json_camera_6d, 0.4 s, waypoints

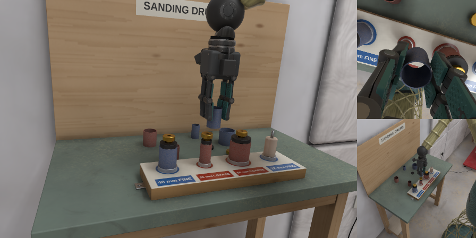R 91 -20 655, -7 96 26, 94 -3 33, 33. Camera 1180, 5 -96 -27
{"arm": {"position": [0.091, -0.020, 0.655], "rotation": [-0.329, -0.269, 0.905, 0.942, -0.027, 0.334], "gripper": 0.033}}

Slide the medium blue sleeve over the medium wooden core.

{"arm": {"position": [0.237, -0.027, 0.714], "rotation": [-0.329, -0.270, 0.905, 0.943, -0.036, 0.332], "gripper": 0.028}}
